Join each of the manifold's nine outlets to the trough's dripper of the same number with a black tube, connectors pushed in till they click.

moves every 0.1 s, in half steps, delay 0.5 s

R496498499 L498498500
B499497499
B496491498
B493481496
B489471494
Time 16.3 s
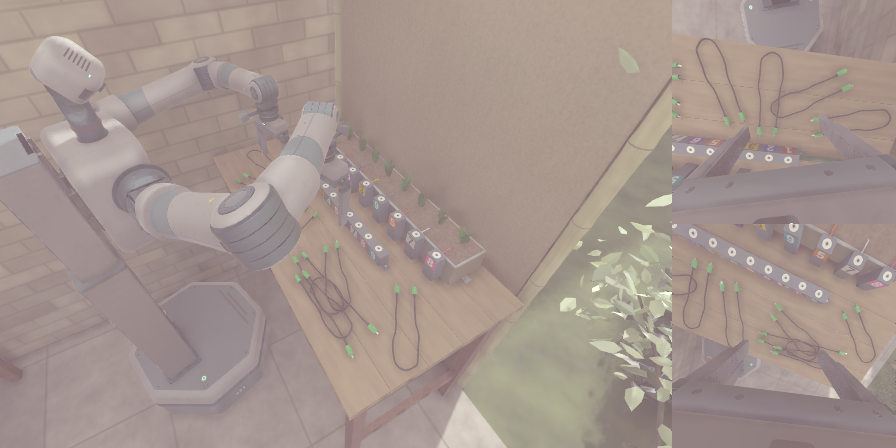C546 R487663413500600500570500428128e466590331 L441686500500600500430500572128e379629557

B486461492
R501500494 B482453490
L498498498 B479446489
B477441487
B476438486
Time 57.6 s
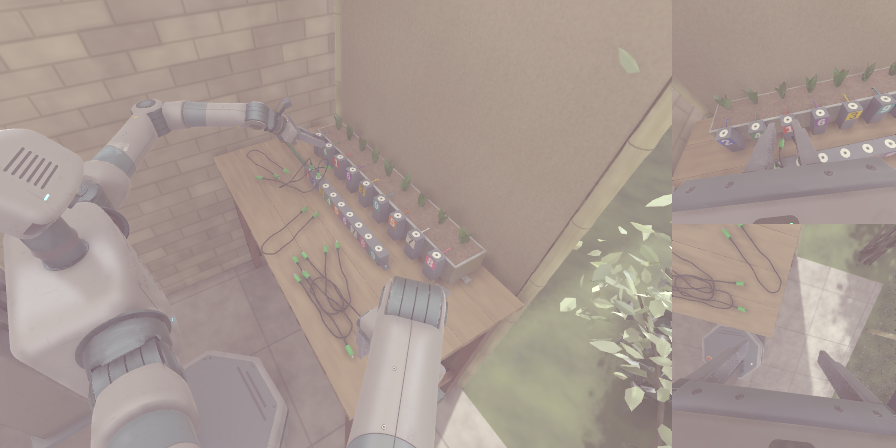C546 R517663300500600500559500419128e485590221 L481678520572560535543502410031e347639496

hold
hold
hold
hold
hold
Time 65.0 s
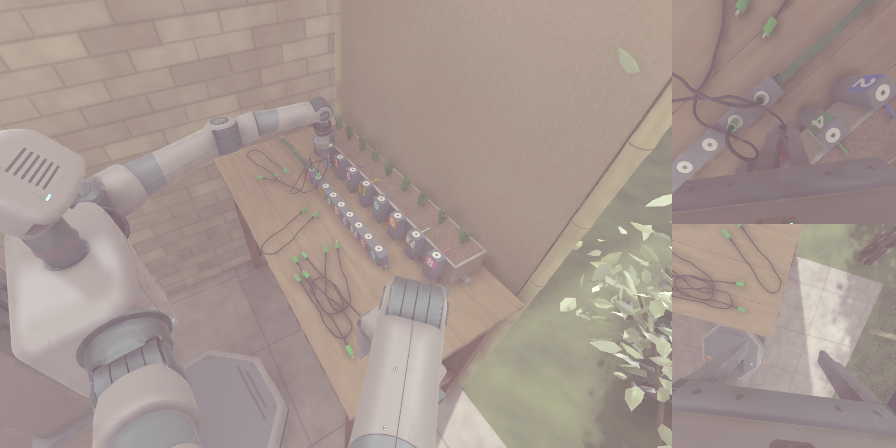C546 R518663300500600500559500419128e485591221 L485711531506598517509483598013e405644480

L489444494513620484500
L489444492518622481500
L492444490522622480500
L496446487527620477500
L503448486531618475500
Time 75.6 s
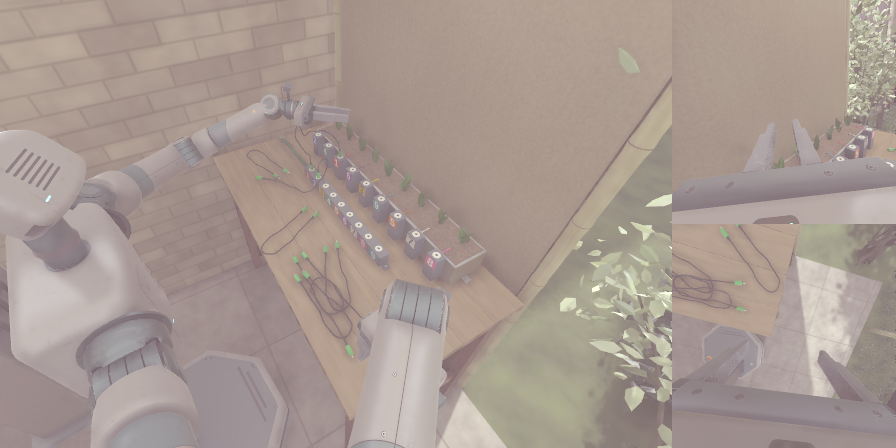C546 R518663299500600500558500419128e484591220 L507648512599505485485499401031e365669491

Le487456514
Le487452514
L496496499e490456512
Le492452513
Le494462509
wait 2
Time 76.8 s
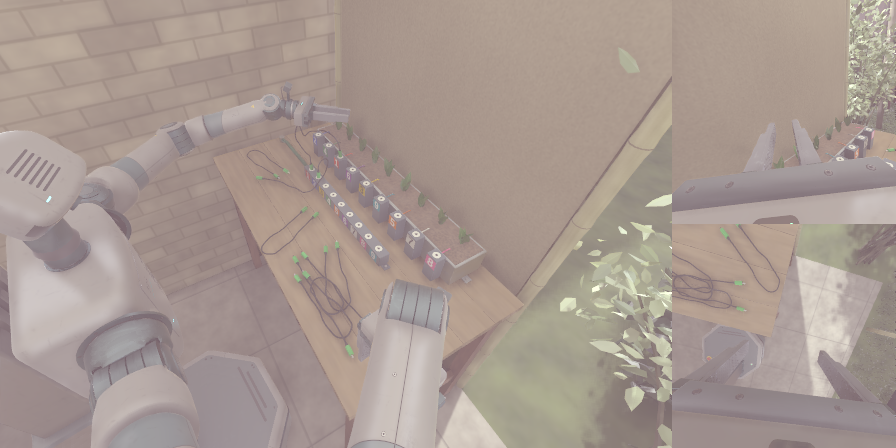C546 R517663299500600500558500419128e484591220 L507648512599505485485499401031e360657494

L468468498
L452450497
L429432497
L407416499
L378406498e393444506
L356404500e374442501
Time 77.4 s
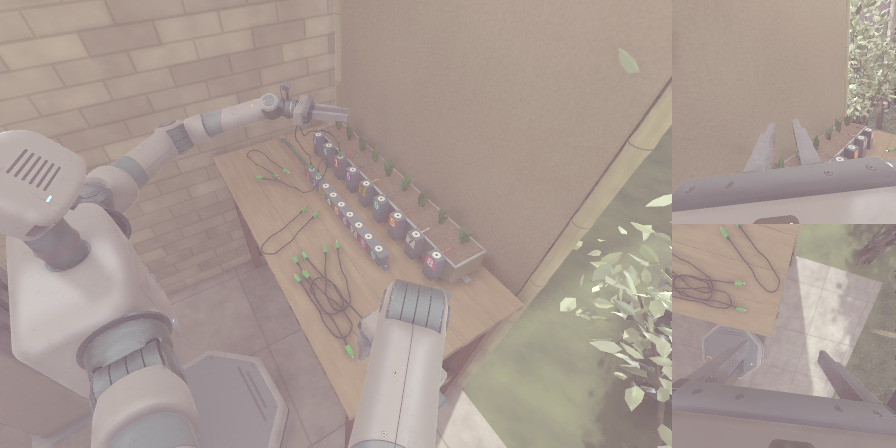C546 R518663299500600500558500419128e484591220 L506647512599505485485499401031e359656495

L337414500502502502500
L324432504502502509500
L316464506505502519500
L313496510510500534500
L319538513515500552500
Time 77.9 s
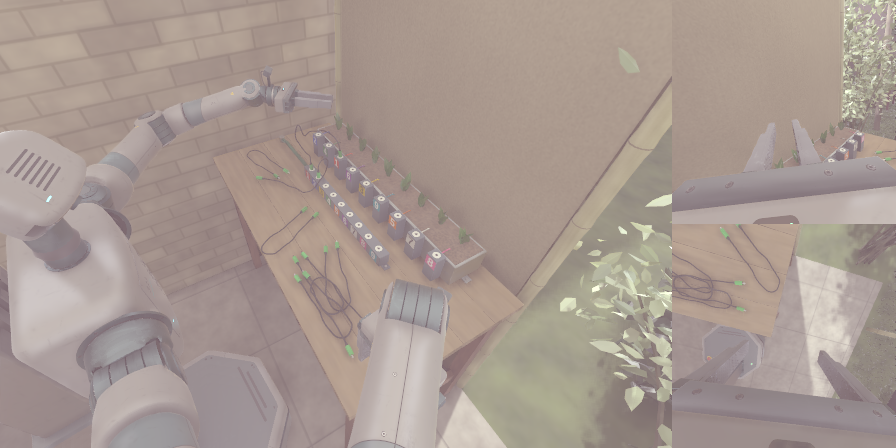C546 R517663299500600500558500419128e484591220 L487631511599505485485499401031e341646496

L328574517518500568500
L343608522521500581500
L357632526522500592500e481478492
L375650528525500596500
L391662528524500598500
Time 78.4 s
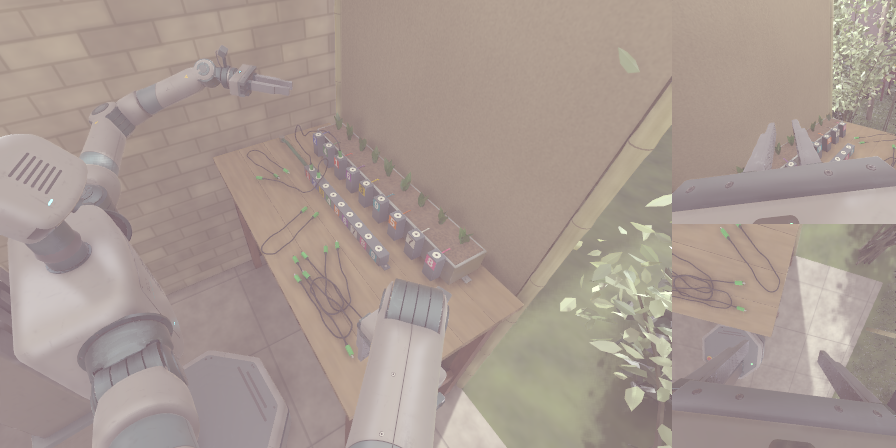C546 R517663299500600500558500419128e484592221 L453625512597520486485501401031e313638490

L409674528524500600500
L423680528522502600500
L442682528522502600500e610498533
L454682526522504600500e636506536
L471672525520504599500e660512534
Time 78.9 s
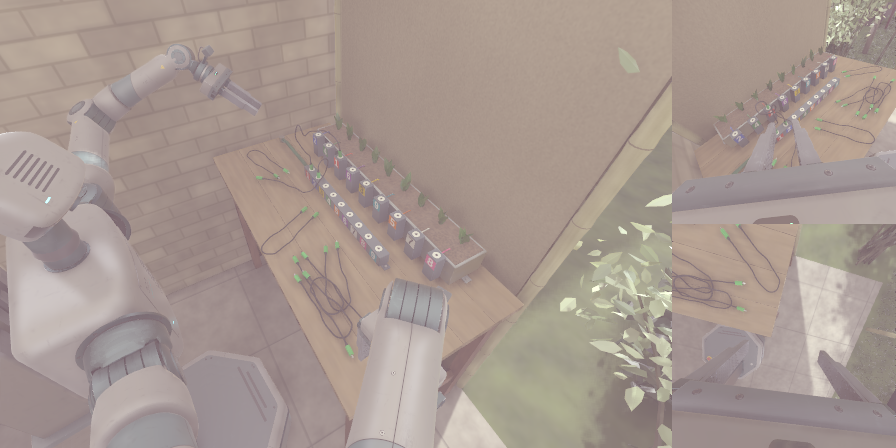C546 R517663299500600500558500419128e484591221 L426649515571570492483505402031e307634488

L481658523520504597500
L494640519518504589500
L503622515516504578500
L508598512511504559500e644528500
L511578508508502542500e611516494
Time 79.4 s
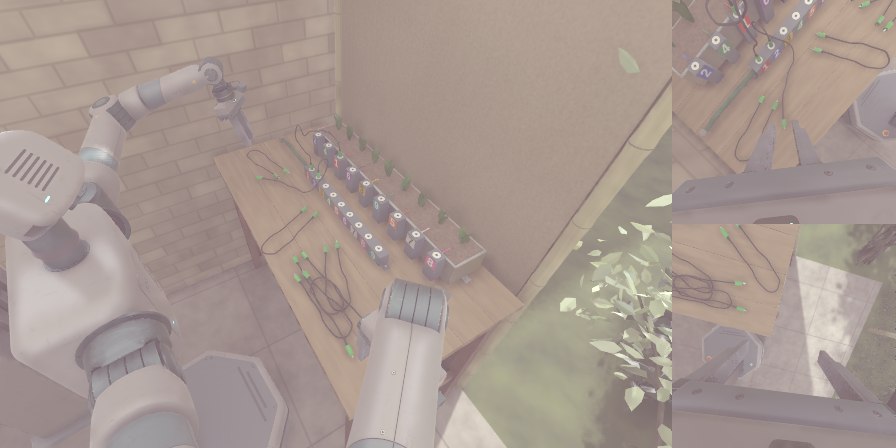C546 R517663299500600500558500419128e484591221 L414684521514599501479504402031e326635494

L509554508505502525500e572504493
L505534505e545496496
L504520503
hold
hold
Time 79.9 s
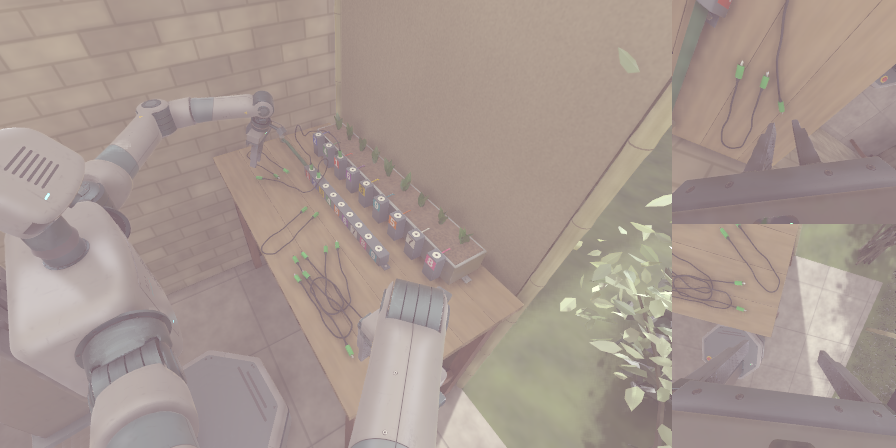C546 R518663299500600500558500419128e484591220 L415708524466594509475500403031e355640496

hold
hold
Re506490503 L498518498e506502499
L499536496
L499554496
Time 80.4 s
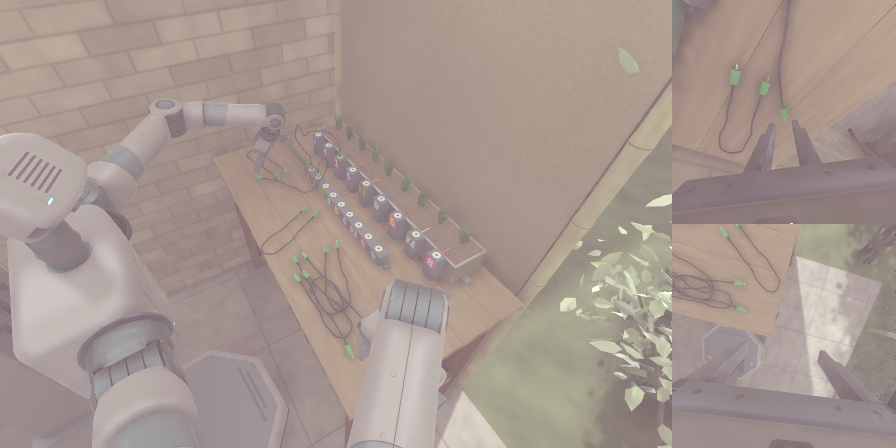C546 R517663299500600500558500419128e484592220 L416712525460591510475500403031e360639496

L499558496
L498546498
L498532498
L498516498
hold
hold
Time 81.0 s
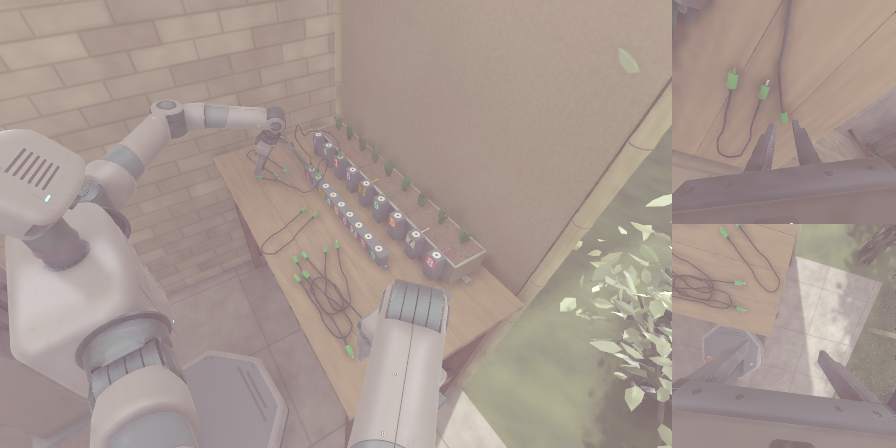C546 R517663299500600500558500419128e484591220 L416718524460591510475500403031e361641496

L500500498500498500470
hold
hold
L498498500
hold
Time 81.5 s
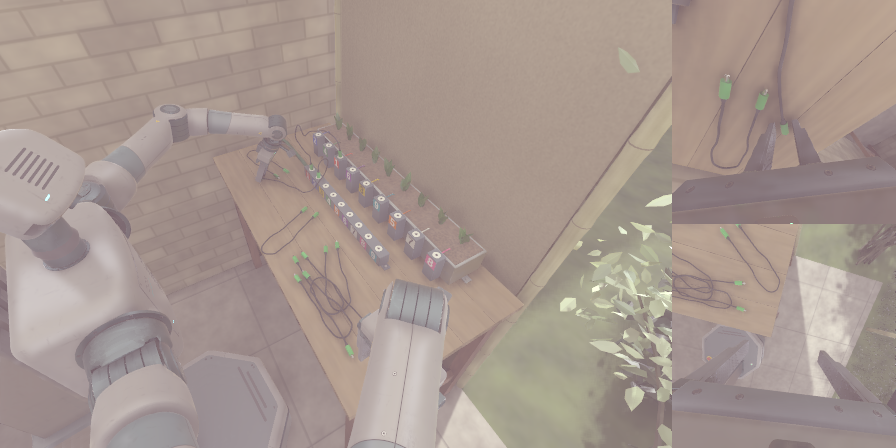C546 R517663299500600500558500419128e484591220 L416723524460591510475500403031e362643496

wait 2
L494486501
L489472502501500496500
L484442509502498488500
L480414519502496478500
L489382535504492458500
L505362550505490440500
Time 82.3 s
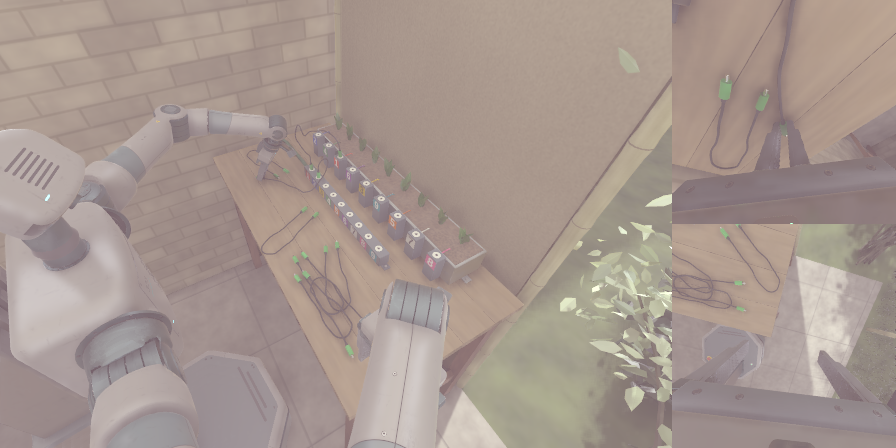C546 R517663299500600500558500419128e484591220 L416723524460591510476500403013e362643496

L538362568504488423500
L569374580502486413500
L602398588499486408500
L625420594498486404500e464508497
L641444593496488404500e486522499
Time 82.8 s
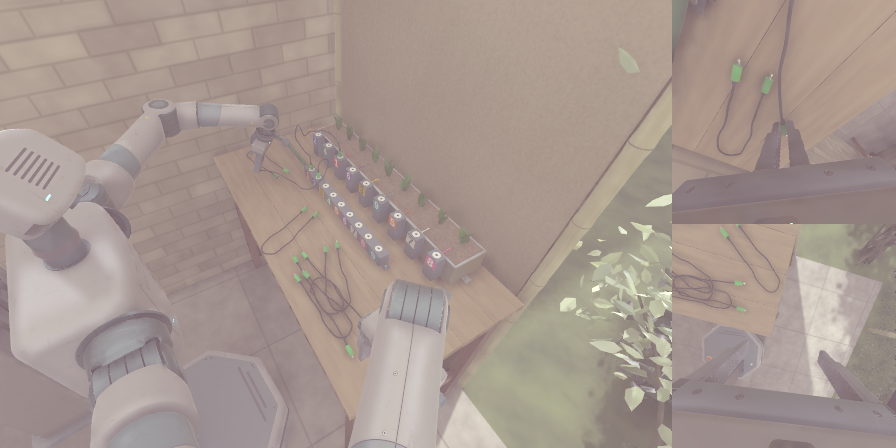C546 R518663299500600500558500419128e484591220 L414710528473596511478505403013e348637496

L649464593494488401500
L656482588490488402500
L657494584488490402500
L652506579486490410500
L641516571484490420500
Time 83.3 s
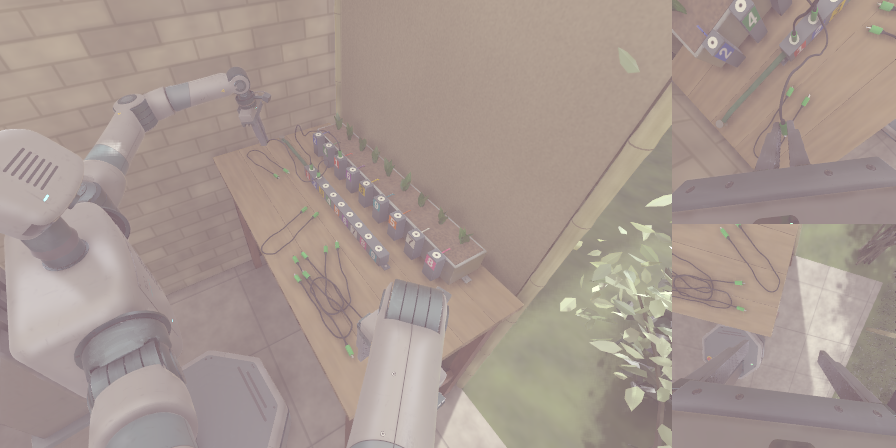C546 R517663299500600500558500419128e484591220 L429689543528595511493514401013e336635496

L621524559487492437500
L599528545490494455500
L572526528495496473500
L550520515
L528512505
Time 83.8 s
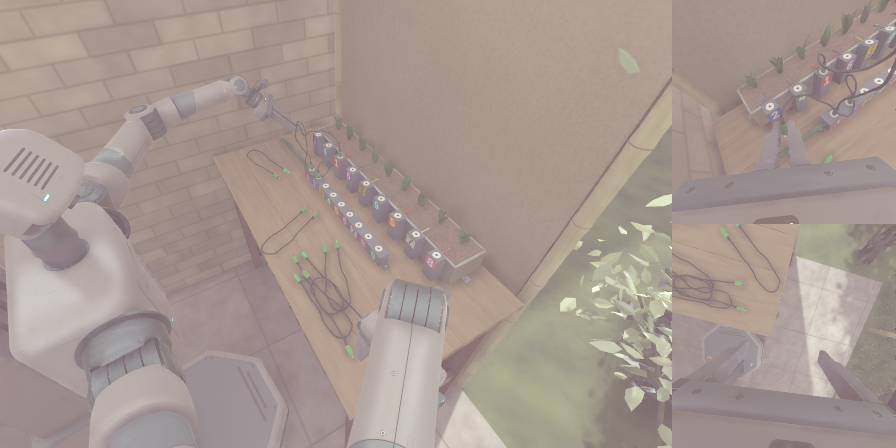C546 R517663299500600500558500419128e484591220 L459686560578562508505507400013e346649496

hold
hold
hold
hold
hold
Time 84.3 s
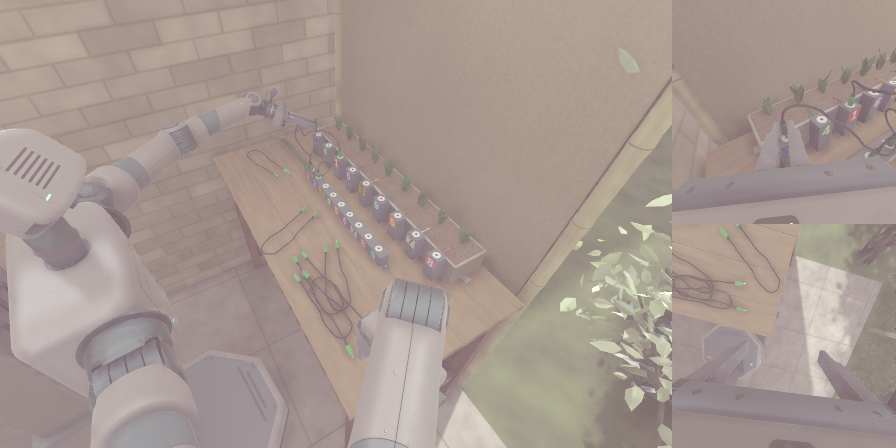C546 R518663299500600500558500419128e484591220 L475690569591541508509500400013e365659493

L499504494
L498512491
L498518491
L497518495500498500500
L498520498500494502500
L499522496499488506500
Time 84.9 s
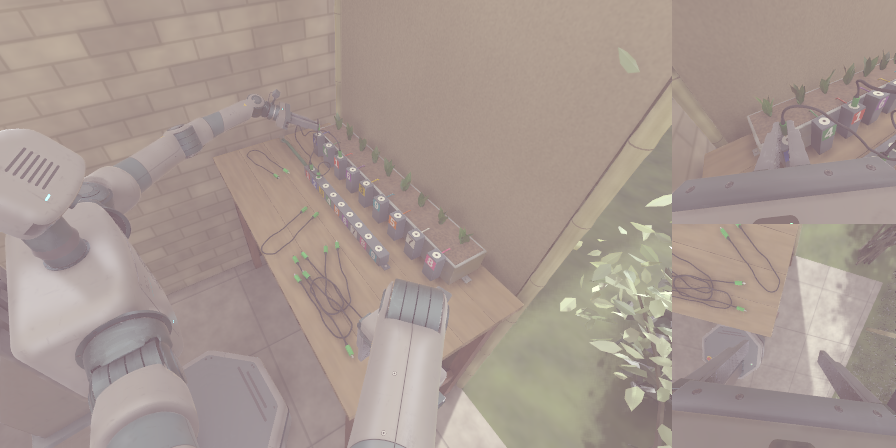C546 R517663299500600500558500419128e484591220 L477691569591541509509500400013e366659493

L497530495499484508500
L497538493498480510500
L498548491498480512500
L498552491496482511500
L498556491495482513500
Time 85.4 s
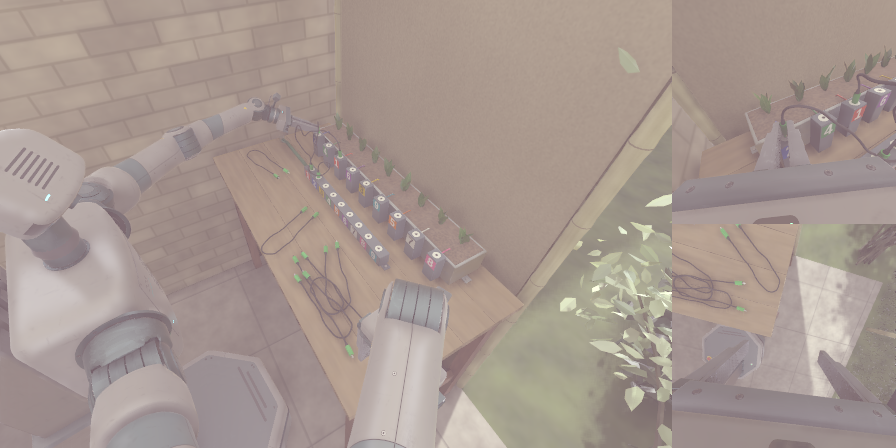C546 R517663299500600500558500419128e484591220 L477694568591541511512500401013e364661493

R501498504 L498558489493484515500
L498560491493484515500
L496552491492486513500
L496552491493490513500
hold
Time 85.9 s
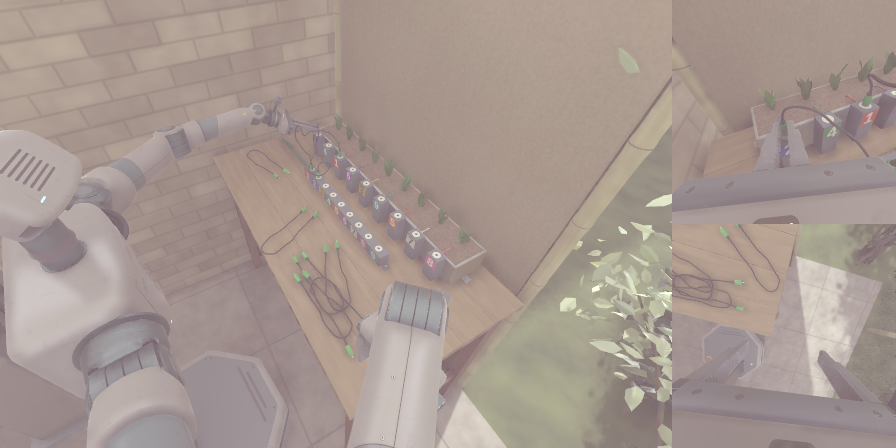C546 R517663298500600500558500419128e485590221 L476695568588541525526501404013e356661494

hold
hold
hold
hold
L497538493494502509500
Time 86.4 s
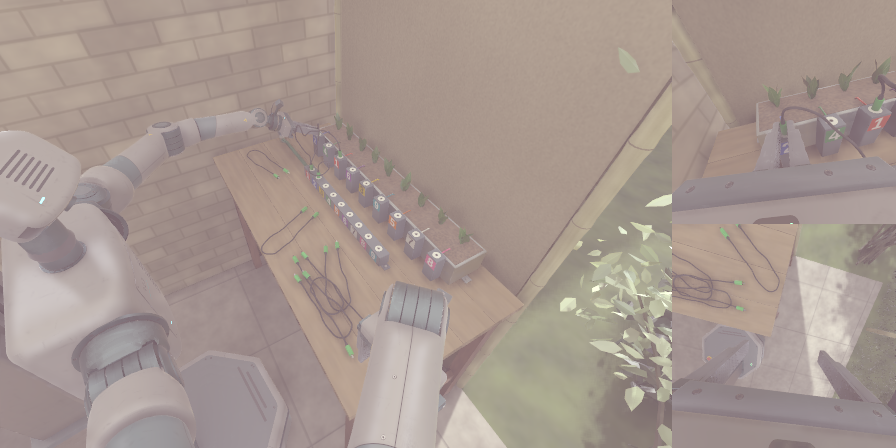C546 R517663298500600500558500419128e485590221 L476696568584542533536501407013e353657495

L499524496497502507500
L498508498497502504500
L498496500500500502518
L498494500500500500500
hold
hold
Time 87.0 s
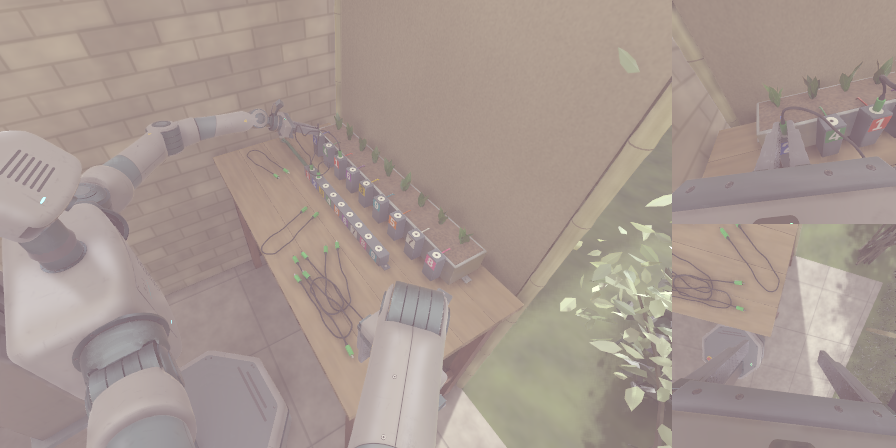C546 R518663298500600500558500419128e485590221 L476696568584542534537501407013e352657495

L496490497
L494492497
L491490496
L481486490
L472476487
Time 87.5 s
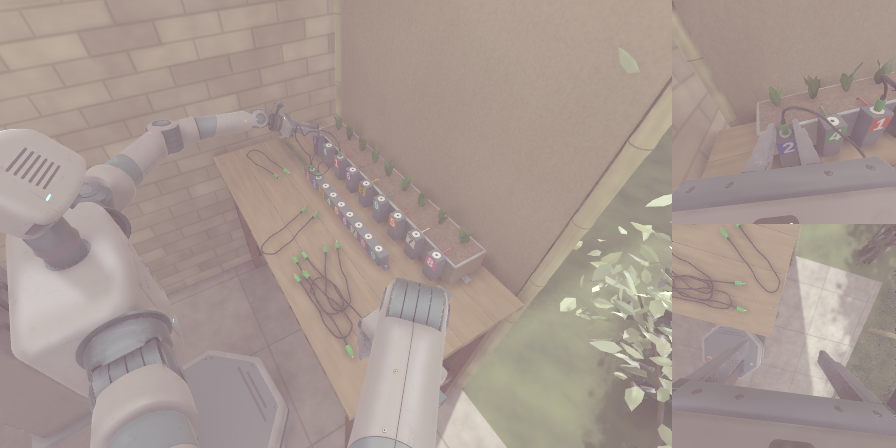C546 R518663299500600500558500419128e484591221 L476696568584542534537501407031e351656495

L461468479e456466506
L452462473496500499500
L441462465482496499500
L434464459464492499500
L432468453439486499500
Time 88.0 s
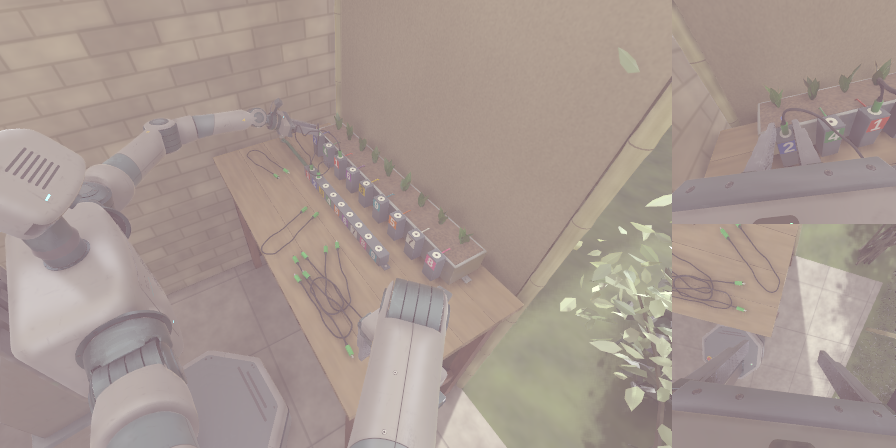C546 R518663299500600500558500419128e484591221 L474694568584542534537501407031e348654495

L430472448416480501500
L431482442399472506500
L432492439390468510500
L434506437387464518500
L439518436388460524500
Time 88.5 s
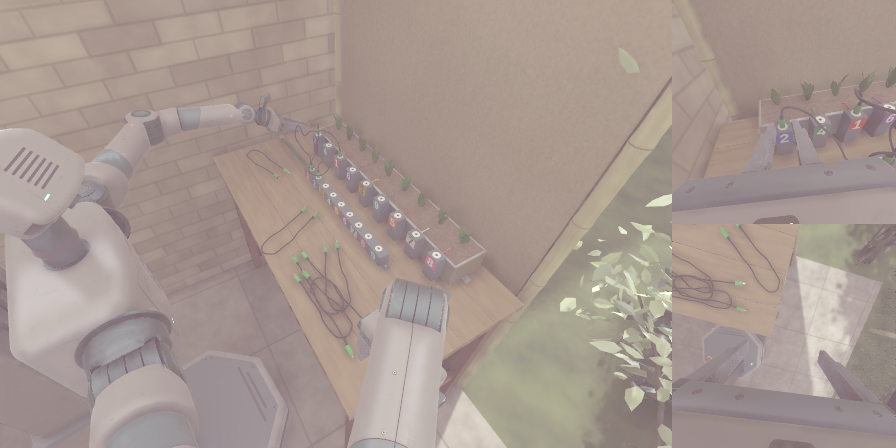C546 R517663299500600500558500419128e484590221 L464687561583546530540487409031e336646495

L442532438391454530500
L448542441394450535500
L455556445397448542500e551488508
L464562451400446546500
L471570460405442553500
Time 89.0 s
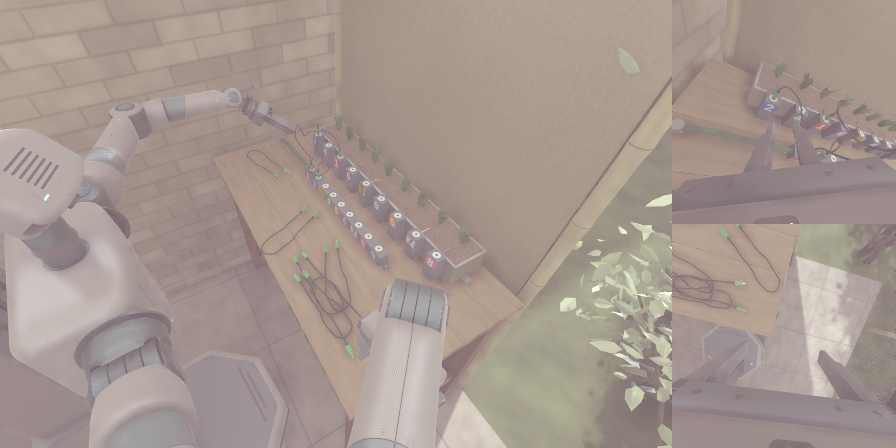C546 R517663299500600500558500419128e484590221 L451687550576564508558437449031e330640495

L479570470412440559500
L484566477422440561500
L489560484430442560500
L492548488446450551500
L496538491460462539500
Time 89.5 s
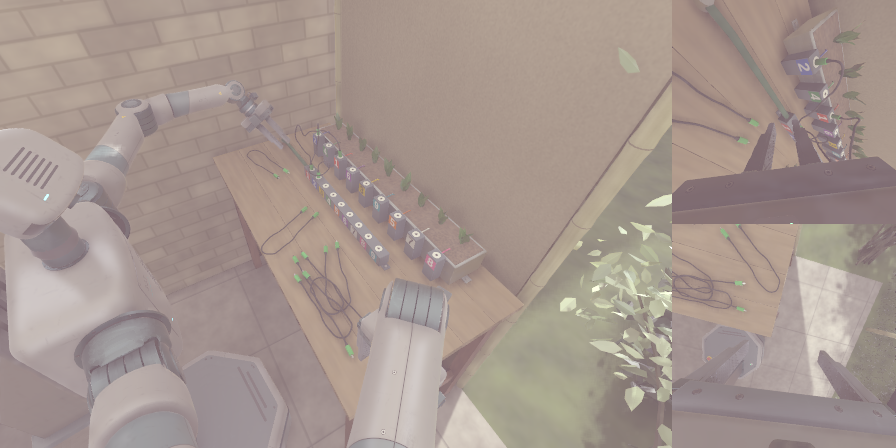C546 R517663299500600500558500419128e484590221 L443698540560578481580443520031e339638496

L497528493477476524500
L497518495489488514500
L496510497
L498504498500498502500
hold
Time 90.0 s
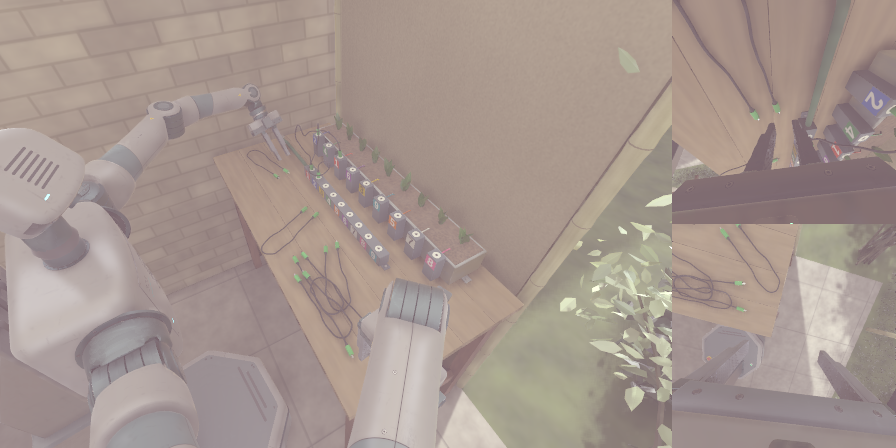C546 R518663299500600500558500419128e484590221 L441709537542582462575492565031e361642496

hold
hold
L498518498
L499538496500502500500
L499554496
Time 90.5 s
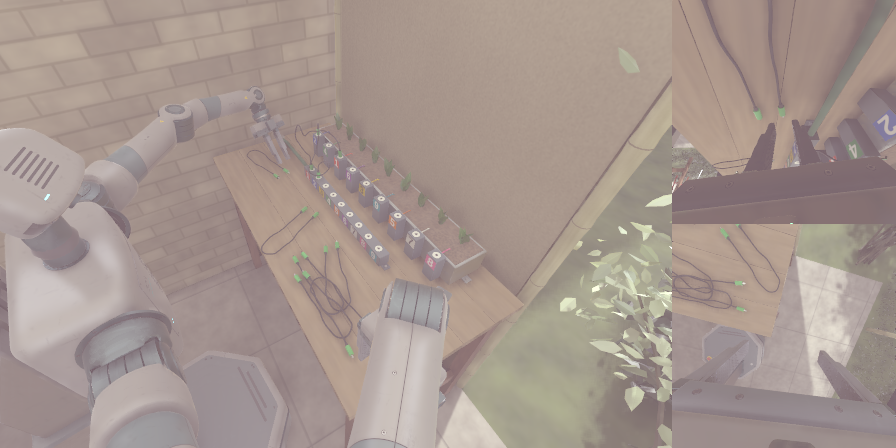C546 R518663299500600500558500419128e484590220 L441712537539583460572500570031e366643495

L499556496
L498546498
L499532496
hold
hold
hold
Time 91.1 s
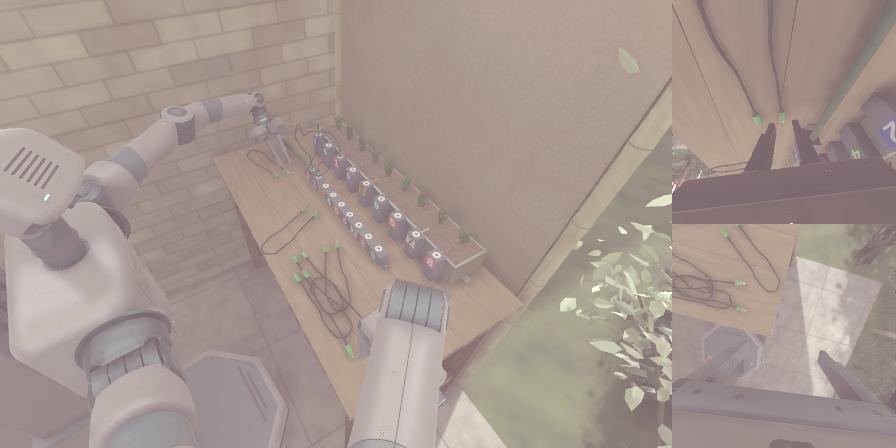C546 R518663299500600500558500419128e484590220 L441718536539583459572500569031e368647495

L498498500500500500470
hold
L498498498
hold
hold
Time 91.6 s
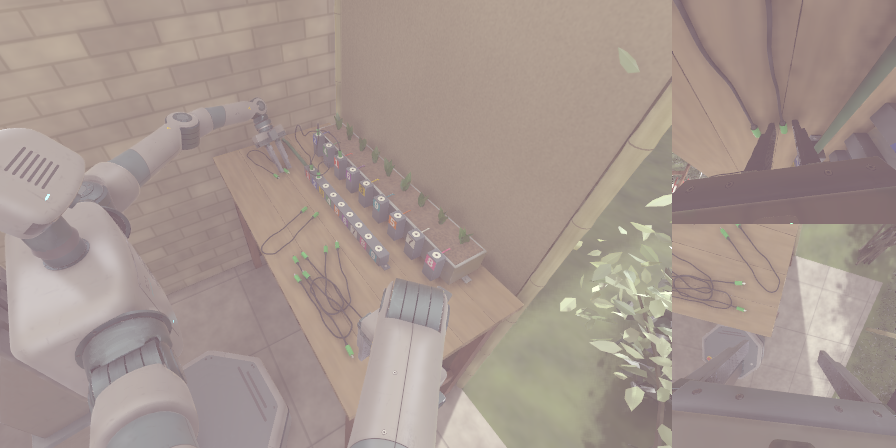C546 R518663299500600500558500419128e484590220 L441723536539583459572500569031e369649494

hold
hold
L496492499
L493484503
L490466508502502498500
L487450514503504496500
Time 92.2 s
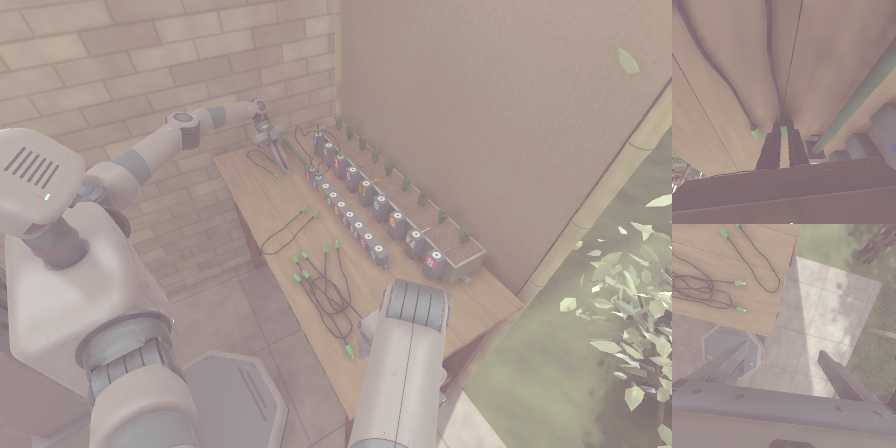C546 R518663299500600500558500419128e484590220 L441723536539583459572500569012e369650494

L486428520508514489500
L489410524516528479500
L495394528529546465500
L503384529540562450500
L515380529552574440500
L527380529559580436500
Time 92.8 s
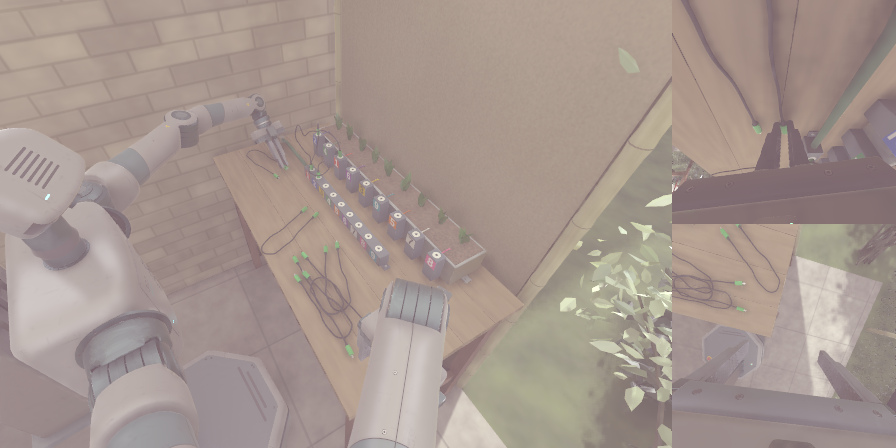C546 R518663299500600500558500419128e484590220 L440717538539583460574498567012e368647494

L546384527565582435500
L563390524569582434500
L578402519573580434500
L593414515577578435500
L604430511581574438500
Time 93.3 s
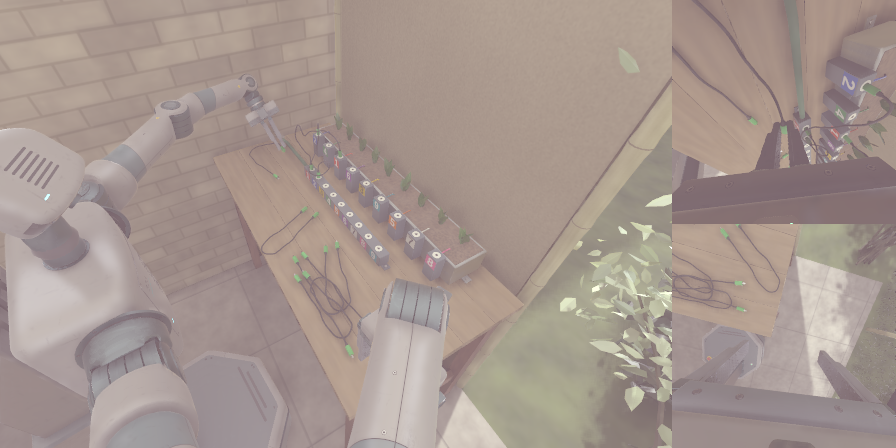C546 R517663299500600500558500419128e484590220 L440698544547580464587465535012e365640495

L613448507584572440500
L620474502590570444500
L621496496591568446500
L613522493595564449500
L600542490595562451500
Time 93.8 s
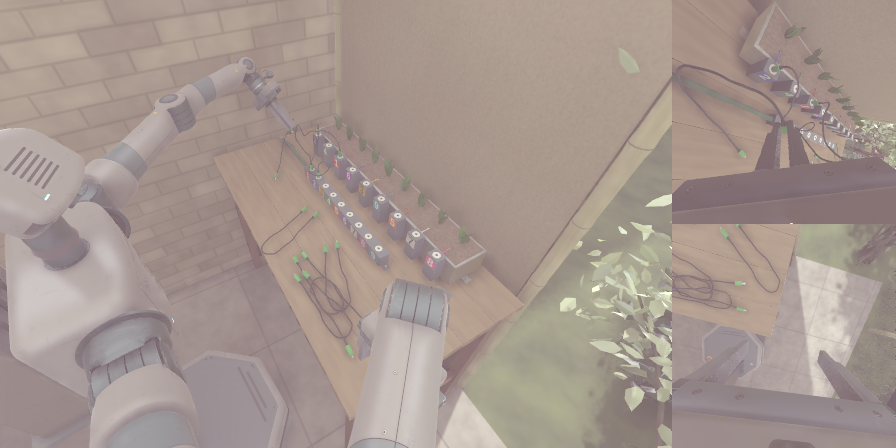C546 R518663299500600500558500419128e484590220 L456678549564572472559431458012e370634494

L579558490585554457500
L557564488573544467500e505558497
L539560489553530477500e505548497
L524552490535518486500e503538496
L512538492518510491500e509526496
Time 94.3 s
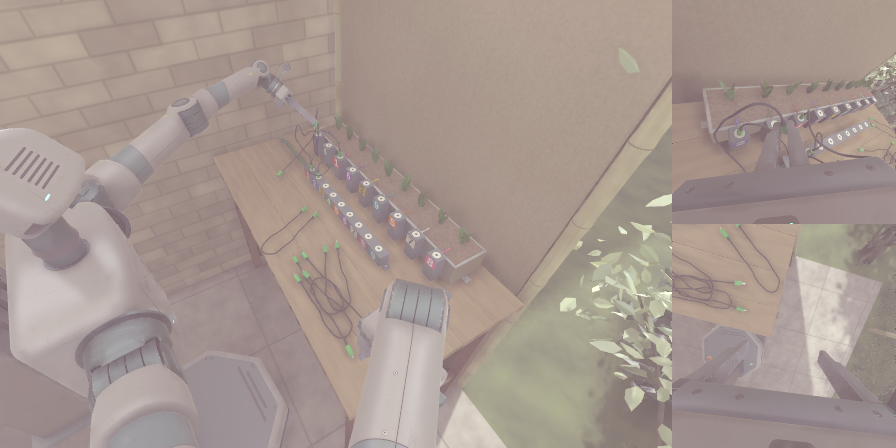C546 R518663299500600500558500419128e484590220 L477676550575563480512457410012e378637493

L505526495
L501514496502502498500
hold
L498500498
hold
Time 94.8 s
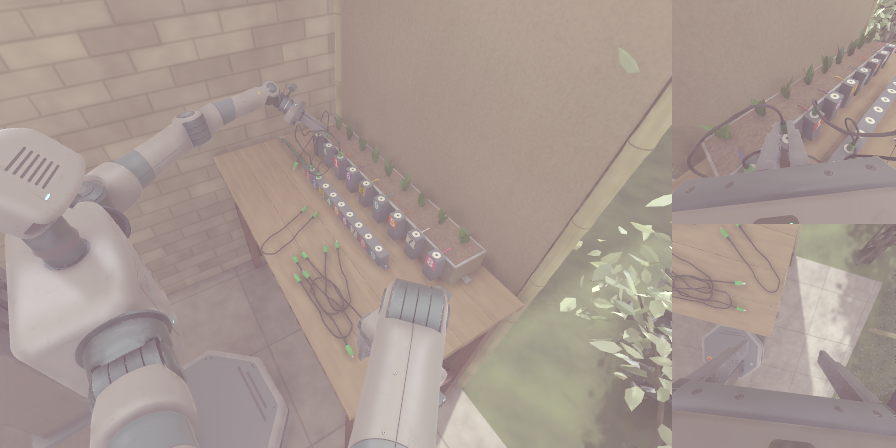C546 R518663299500600500558500419128e484591220 L487689548581556486484499401012e378648492

hold
L497506495
L496512491
L496518491
L495518495
L496522497502494502500
L496526497501488504500
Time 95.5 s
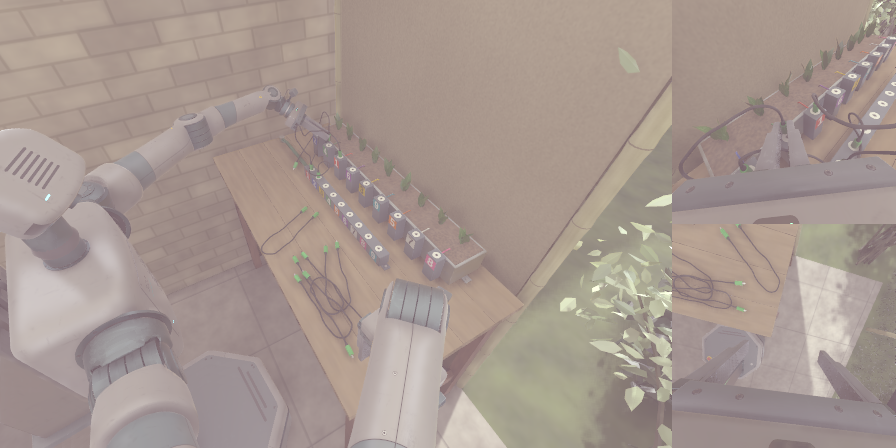C546 R518663299500600500558500419128e484591220 L488691548582556485483500402012e378649492

L497530495500482508500
L495540495500480510500
L493546495500480512500
L493552493500482512500
L493556493497482514500
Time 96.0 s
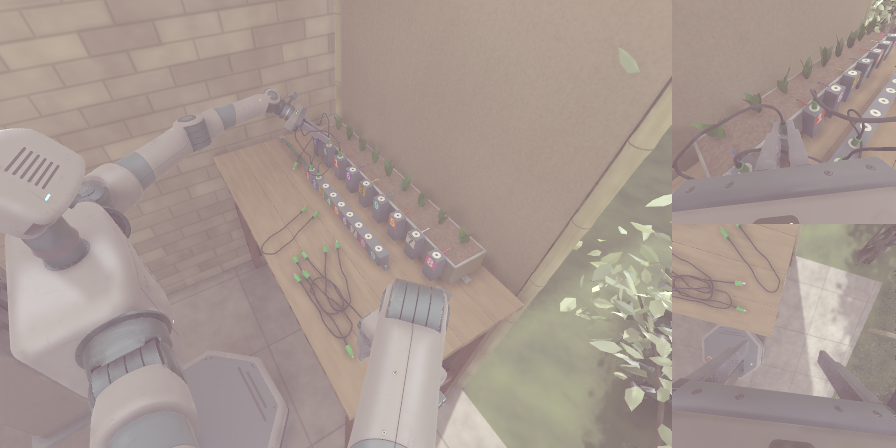C546 R518663299500600500558500419128e484590220 L488694547582556487484500401012e375651493

L493558493497482514500
L493560493497482516500
L493558493495484515500
L493550493495490513500
hold
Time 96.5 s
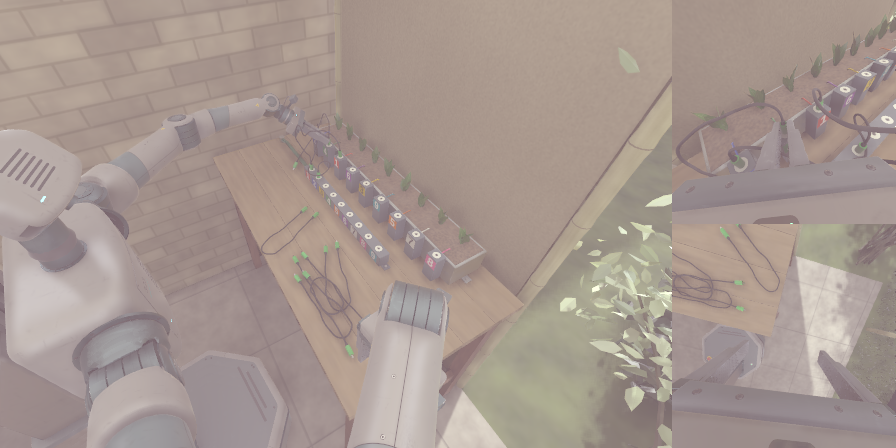C546 R517663298500600500558500419128e485590221 L488695547583556499498501400012e366651494

hold
hold
hold
L495536495498502510500
L497522495499502506500
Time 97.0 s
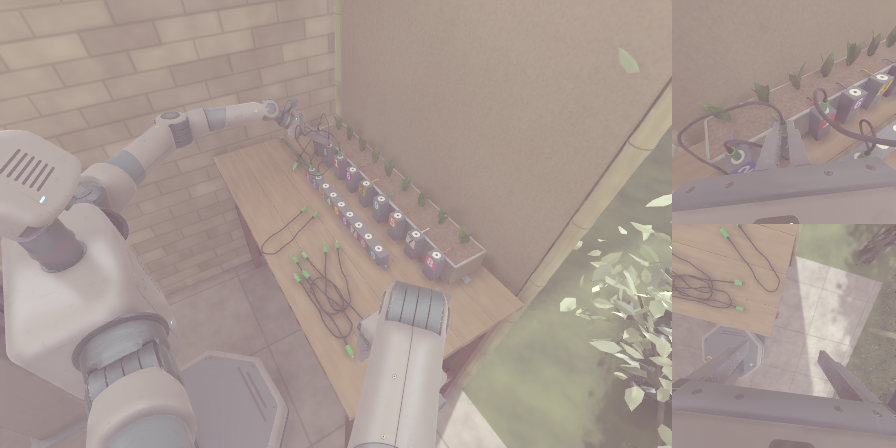C546 R517663298500600500558500419128e485590221 L487696547582557508510501400012e362649495

L496508497499502504500
L498496500500500502519
L498494500500500500500
hold
hold
L494490499
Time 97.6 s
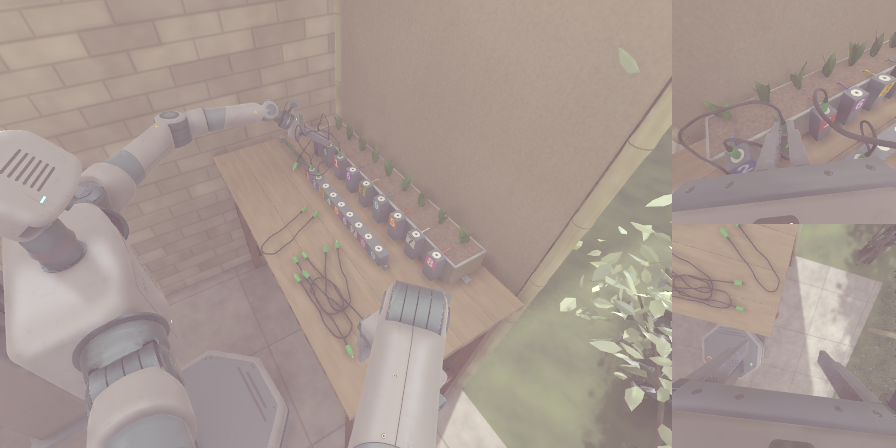C546 R518663299500600500558500419128e485590221 L487696547582557509511501401012e361649495

L482488497
L466484496
L430468505
L395452515498498500500
L363440517488492500500
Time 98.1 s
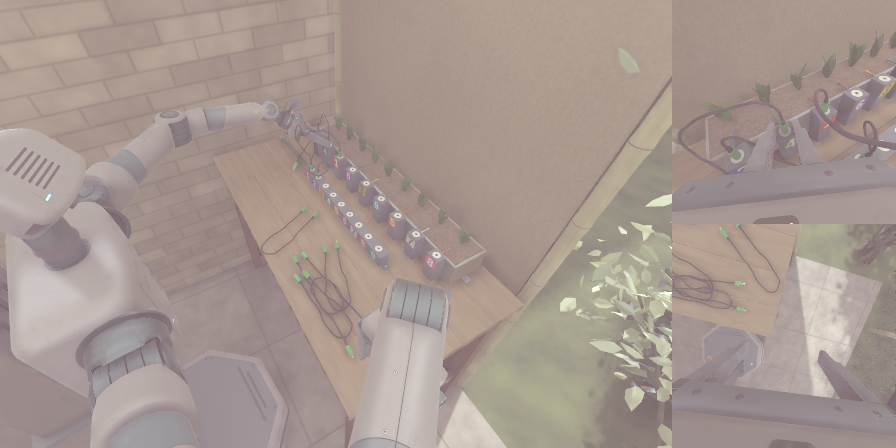C546 R518663299500600500558500419128e484590220 L488696547582557509511501401031e361648495

L341436511474484497500
L328442494458472496500
L325456480443464498500
L335494469434460506500e362476474
L357542469427460519500e412484482
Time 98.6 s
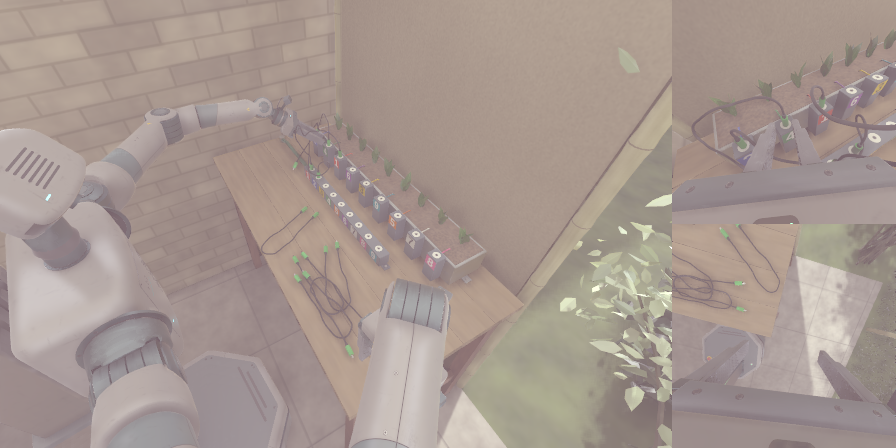C546 R518663299500600500558500419128e484591220 L477691548581557510511500401031e347644496

L417596476421462540500e509488504
L476634485420466560500
L520634492432478569500
L537616497448490572500
L537586497464498560500
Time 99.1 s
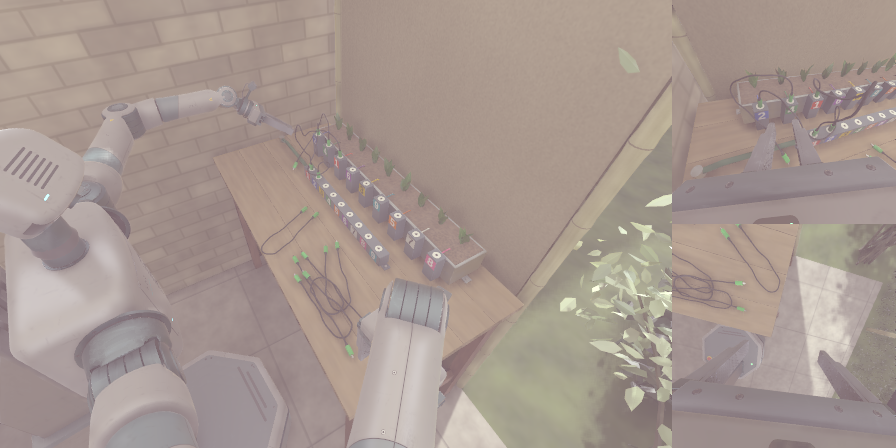C546 R517663299500600500558500419128e484590221 L445683546580559508531471409031e319639492

L531558498479502545500
L521538496489504528500
hold
L505510497
hold
